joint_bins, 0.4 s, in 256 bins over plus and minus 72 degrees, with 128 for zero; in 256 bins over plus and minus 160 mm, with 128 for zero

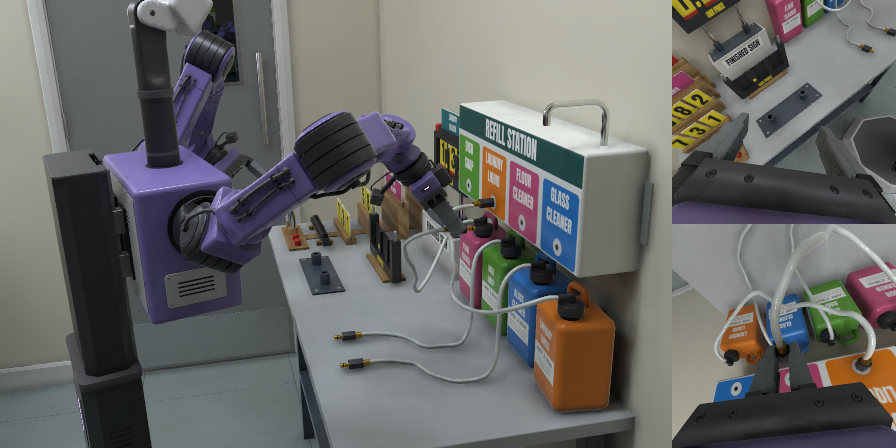R joints 150 50 43 120 62 87 -120, 523 -263 285, 52 -24 -82, 42 91 0, 18. L joints 151 -9 -61 138 -131 99 153, 355 377 229, 59 -46 -66, -79 -49 -36, 94. Torso joints 688. Base. Camera -217 -1312 716, 40 86 -31, 90 -44 -5

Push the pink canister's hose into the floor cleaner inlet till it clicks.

122 130 128 114 134 117 110 0 128 128 128 128 128 128 128 255 128 128 128 128
